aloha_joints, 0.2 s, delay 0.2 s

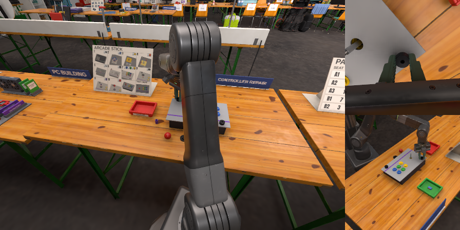R joints -40 40 67 0 72 -120, 541 315 78, 0 0 -100, 35 93 0, 23. Torso joints 380. Base. Camera -94 39 569, 67 33 -67, 45 -90 0
[-0.693, 0.707, 1.173, 0.001, 1.258, -2.086, 0.21, 0.380, 0.000, 0.000, 0.000]

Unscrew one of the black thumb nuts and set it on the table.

[-0.691, 0.706, 1.161, 0.003, 1.276, -2.539, 0.14, 0.380, 0.000, 0.000, 0.000]
